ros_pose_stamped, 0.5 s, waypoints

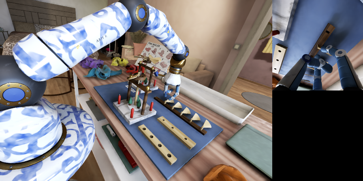R 654 56 71, -2 0 -100, 100 4 -1, 28, tips 0 28 103, 16 10 147, -16 9 147. Base. Camera 129 -324 408, 54 70 -47, 82 -55 14
pose: {position: {x: 0.6536, y: 0.0555, z: 0.0708}, orientation: {x: -0.692, y: -0.722, z: 0.004, w: 0.007}}
gripper: {position: 0.0279}
thumb: {thumb_x: 0.0000, thumb_y: 0.0281, thumb_z: 0.1026}
index: {index_x: 0.0163, index_y: 0.0097, index_z: 0.1467}
middle: {middle_x: -0.0164, middle_y: 0.0094, middle_z: 0.1471}
base: {forward: 0.0000, left: 0.0000, turn_left: 0.000}

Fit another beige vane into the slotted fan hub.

pose: {position: {x: 0.6554, y: 0.0568, z: 0.0418}, orientation: {x: -0.695, y: -0.719, z: -0.001, w: -0.001}}
gripper: {position: 0.0282}
thumb: {thumb_x: 0.0000, thumb_y: 0.0283, thumb_z: 0.1021}
index: {index_x: 0.0169, index_y: 0.0090, index_z: 0.1465}
middle: {middle_x: -0.0169, middle_y: 0.0092, middle_z: 0.1467}
